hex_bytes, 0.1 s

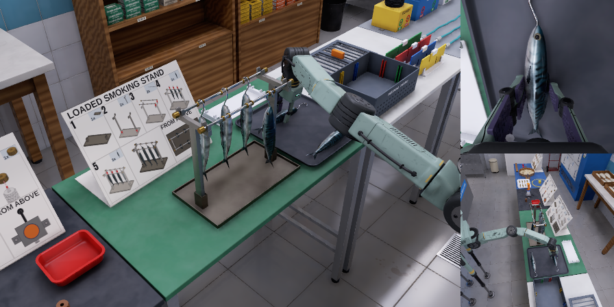R 162 919 1404, -14 98 16, 66 21 -73, 39. Base. Camera 947, -2 61 79, 100 2 0

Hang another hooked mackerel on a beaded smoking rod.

8127F87DA800800800B79800800800
